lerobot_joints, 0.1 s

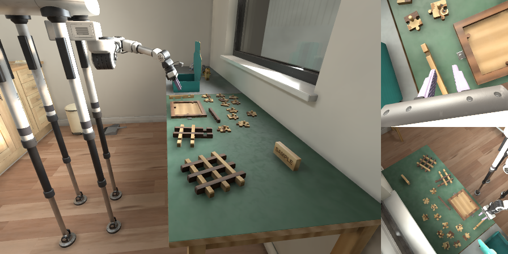R joints -85 99 95 131 101 57 -33, 673 94 907, 42 -13 -90, -30 -95 0, 35. Torso joints 634. Base. Camera 399 -1176 1254, 24 86 -45, 96 -27 1
{"j1.pos": -85.1, "j2.pos": 99.2, "j3.pos": 95.3, "j4.pos": 131.3, "j5.pos": 100.6, "j6.pos": 57.4, "j7.pos": -33.2, "grip.pos": 32, "t1.pos": 634.2, "forward.pos": 0.0, "left.pos": 0.0, "turn_left.pos": 0.0}

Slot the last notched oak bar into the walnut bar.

{"j1.pos": -85.1, "j2.pos": 99.2, "j3.pos": 95.3, "j4.pos": 131.2, "j5.pos": 100.6, "j6.pos": 57.4, "j7.pos": -33.2, "grip.pos": 32, "t1.pos": 634.2, "forward.pos": 0.9, "left.pos": 4.3, "turn_left.pos": 0.0}
